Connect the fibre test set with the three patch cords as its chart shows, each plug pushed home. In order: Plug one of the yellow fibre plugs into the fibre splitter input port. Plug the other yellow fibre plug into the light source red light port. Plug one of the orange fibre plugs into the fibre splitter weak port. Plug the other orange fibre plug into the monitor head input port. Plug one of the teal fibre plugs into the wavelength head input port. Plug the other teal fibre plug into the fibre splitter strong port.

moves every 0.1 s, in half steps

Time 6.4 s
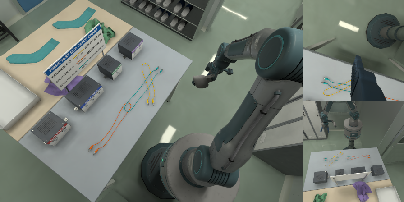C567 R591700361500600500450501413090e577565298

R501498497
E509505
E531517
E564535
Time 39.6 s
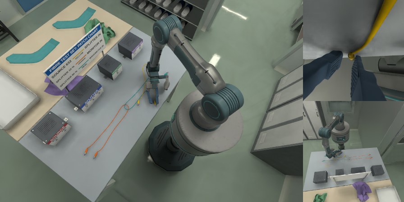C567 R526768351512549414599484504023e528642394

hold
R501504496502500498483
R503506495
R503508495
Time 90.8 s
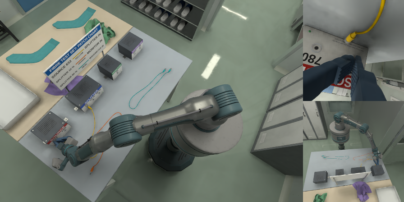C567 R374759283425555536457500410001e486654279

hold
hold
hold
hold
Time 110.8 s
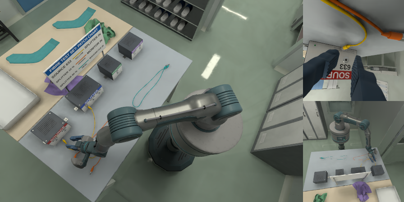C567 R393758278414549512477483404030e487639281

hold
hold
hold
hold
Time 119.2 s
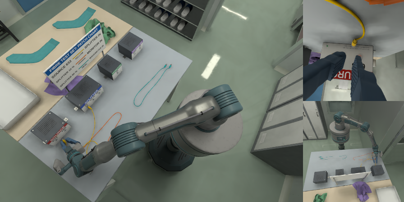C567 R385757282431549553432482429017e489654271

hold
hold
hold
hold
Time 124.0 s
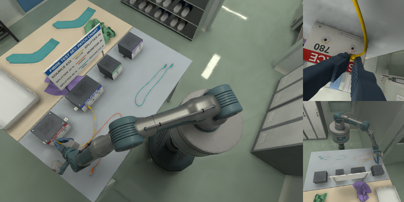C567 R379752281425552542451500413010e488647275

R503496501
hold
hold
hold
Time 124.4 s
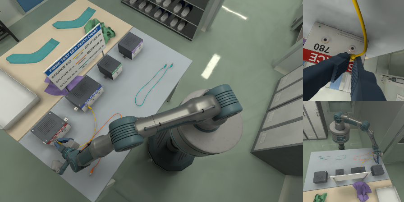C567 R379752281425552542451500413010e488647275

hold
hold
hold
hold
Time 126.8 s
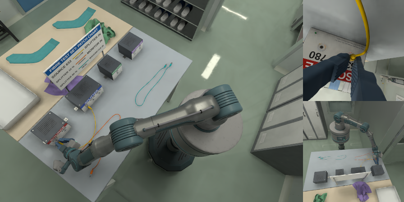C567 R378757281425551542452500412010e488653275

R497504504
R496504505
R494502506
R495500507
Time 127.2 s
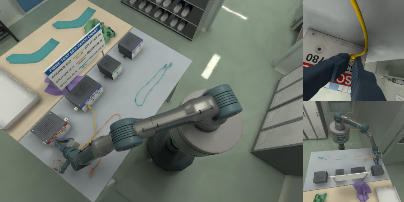C567 R376759282425551542452500413010e487656276

R495496507501500502500
R493494508504500507500
R490492508508500514500
R489490508509500516500
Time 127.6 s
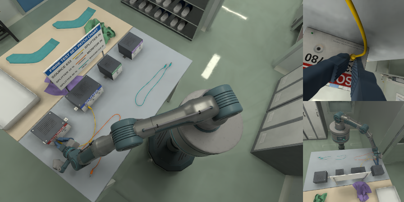C567 R375759283423547543451500413010e488659276

R488490511
R484490513501500506500
R485494515500500504497
R504498503500500500500
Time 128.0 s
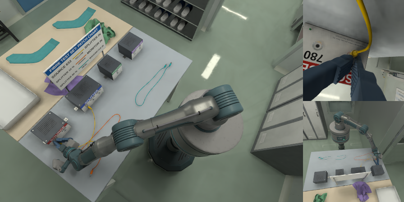C567 R374758283421543544451500413003e488662276

R503498501
hold
hold
hold
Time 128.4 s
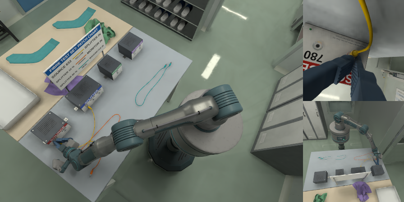C567 R374758283421543544451500413002e488661276

hold
hold
hold
hold
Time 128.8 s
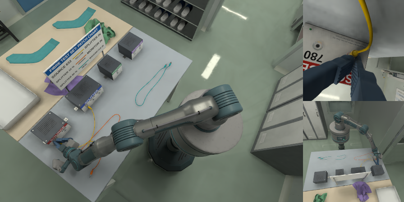C567 R374758283421543544451500413002e488661276

hold
hold
hold
hold
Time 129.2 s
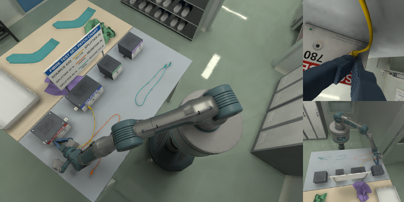C567 R374758283421543544451500413002e488661276

hold
hold
hold
hold
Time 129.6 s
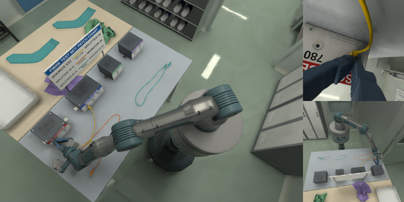C567 R374758283421543544451500413002e488661276

R503496501
hold
hold
hold
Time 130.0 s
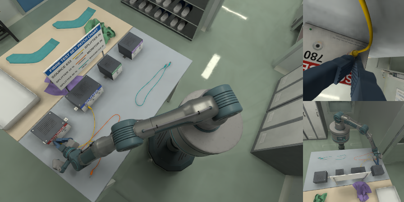C567 R374758283421543544451500413002e488661276

hold
hold
hold
hold
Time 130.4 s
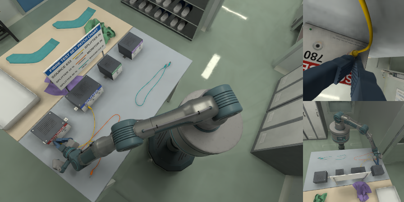C567 R374758283421543544451500413002e488661276

R503496501500500500513
hold
hold
hold
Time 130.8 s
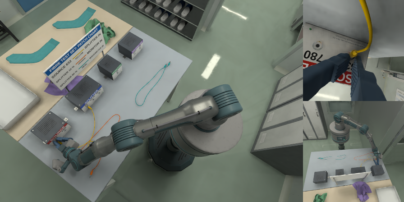C567 R374758283421543544451500413009e488661276

hold
hold
hold
R504500500500502500500
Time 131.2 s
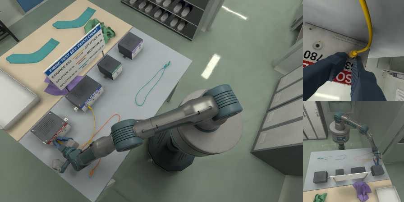C567 R374758283421543544451500413015e488661276

R504502500499504498500
R506504499496508497500
R508504498496510498500
R508504498499508498500
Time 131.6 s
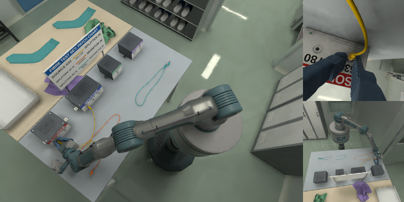C567 R374759283424545547448499415015e488663275

R508502497499506498500
hold
hold
hold
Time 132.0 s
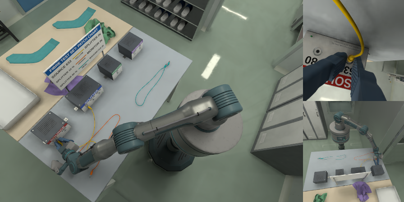C567 R375760282426546549445500417015e489665274

hold
hold
hold
R504496502500500500492
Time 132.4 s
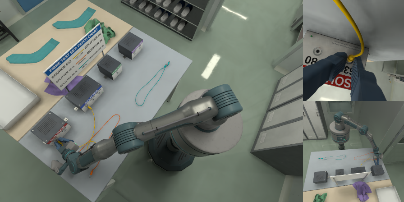C567 R375760282426546549445500417015e489665274

hold
hold
hold
hold
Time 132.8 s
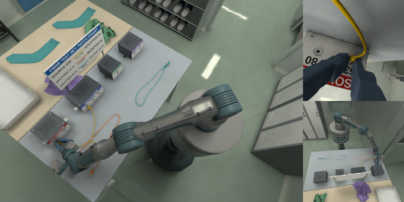C567 R375760282426546549445500417010e489665275

hold
R503494501499498498500
R503494501498494497500
R504494502497490495500
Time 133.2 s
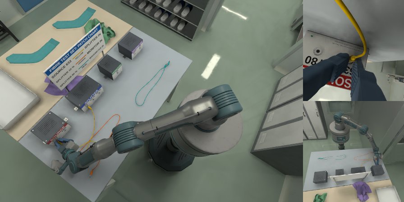C567 R375760282426547548445500416010e488663275

R504494502496486493500
R504494502497488495500
R504496502498492497500
hold
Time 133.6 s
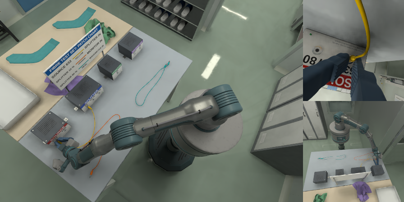C567 R375760283424551540453500412010e487657277

hold
R503496501
R499494503504500507500
R496492505507500514500
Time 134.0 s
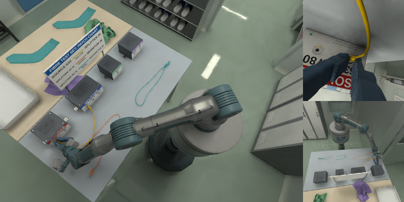C567 R375760283424551540453500412010e487657277

R493490508510500515500
R491488509507500512500
R488488511
R485490515
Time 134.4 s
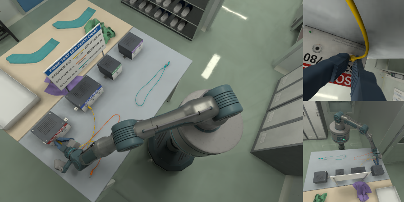C567 R375759283420543542453500412010e488661276

R483492515
R485494515
R483492516
R480492517
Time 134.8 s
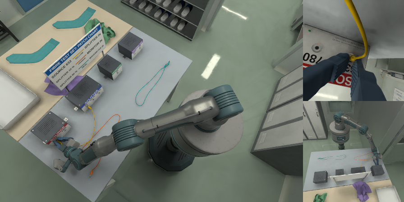C567 R374759283420543542453500412010e488662277

R501498502500500500500
hold
hold
hold
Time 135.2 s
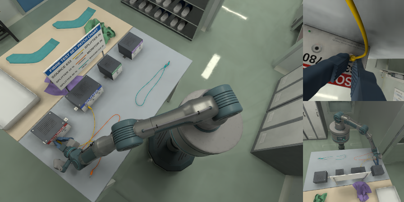C567 R374759283421543543453500412010e488661277

hold
hold
R502496504
R504496503
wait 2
R504496500500500500510
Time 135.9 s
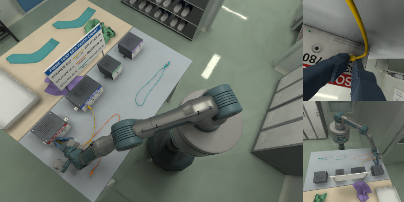C567 R374759283420543542453500412010e488661277

R504496500500500500507
hold
hold
R505488502
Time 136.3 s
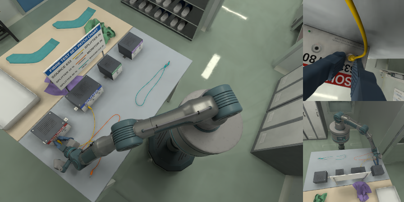C567 R374759283421543542453501412017e488661276

R508474498
R515462490498496501500
R525458483498488501500
R530466480498474501500
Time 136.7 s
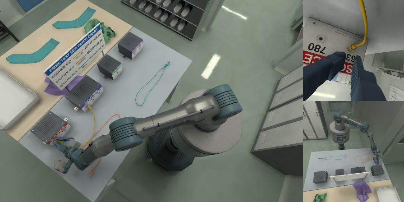C567 R378752280418543537459500409017e488652276

R528478480496458500500
R526492480493446499500
R527498480493440498500
R526500479493440497500
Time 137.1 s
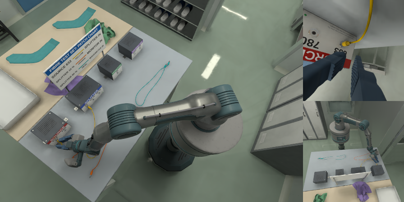C567 R383751276410544502496496400017e486639284

R525500478494440497500
R527504479494438496500
R529504481494438496500
R529504484493438495500
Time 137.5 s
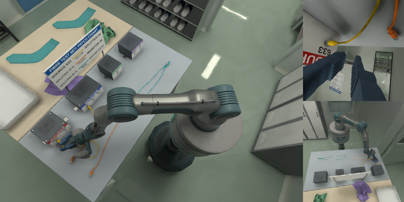C567 R388752271419546463538492408017e484637298

R529504484493438494500
R530504485496438494500
R531504485495438496500
R533506486496438495500
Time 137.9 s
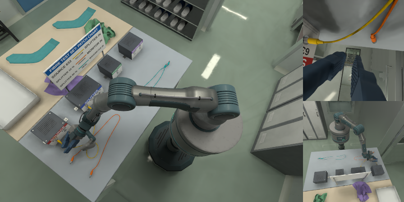C567 R394753268444547432573488432017e483642310

R535508488497438493500
R535508490500440494500
R534510492500444494500
R531508494499454496500
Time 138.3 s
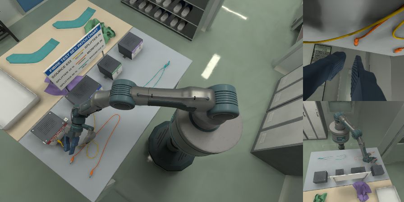C567 R400756266479549415593484467017e482655316

R524506496501470497500
R515500498500484500500
R509498500500494500500
hold
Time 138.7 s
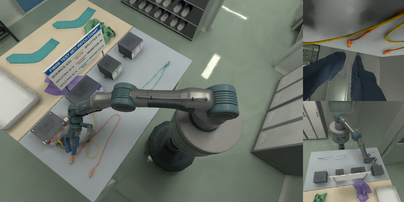C567 R403757265489549414596483478017e483663316

R503496501
hold
hold
R498500492
R495506480
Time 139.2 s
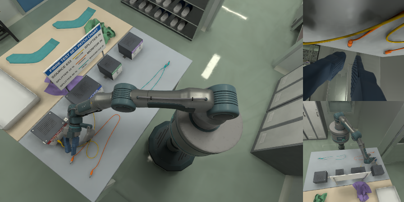C567 R402757264488549414596483477017e483664316

R488514466
R485518459500502500500
R489520463
R495520476
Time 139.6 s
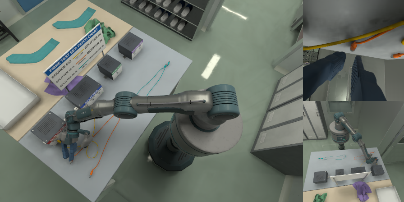C567 R399762257488550414596483477017e484673312

R501522488498502501500
R506522495
R508520498
R508516498
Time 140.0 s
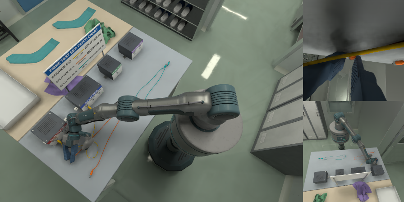C567 R399767255488549414596482477017e486682310

R507508501
hold
hold
hold
hold
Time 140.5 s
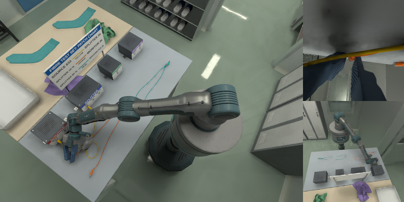C567 R399767255487549414596483476016e487684310

R509504500501500497484
hold
hold
R509502500
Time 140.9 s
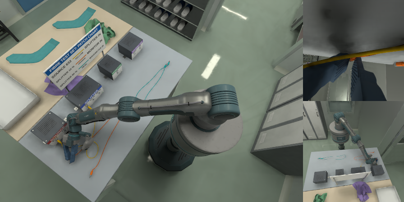C567 R398767255487549414596483476010e487684310

hold
hold
hold
hold
hold
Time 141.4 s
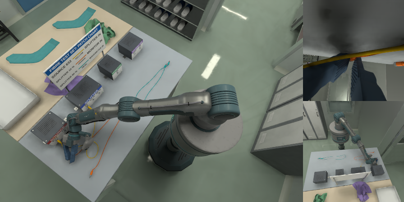C567 R398767255488549414596483476010e487685310

R509500500
R509488500
R509472500
R507448505501508502500
